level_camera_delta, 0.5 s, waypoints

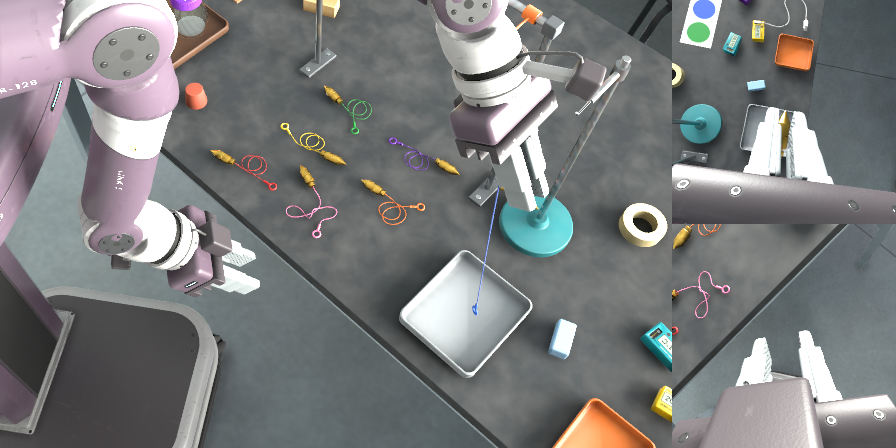R -87 870 425, 57 82 12, 20 1 -98, 30. L 218 624 401, 40 84 -37, -68 0 -74, 12. Camera 963, 3 87 50, 100 -4 0

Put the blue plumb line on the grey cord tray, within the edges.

R500500500499500500500 L513516489498496498488
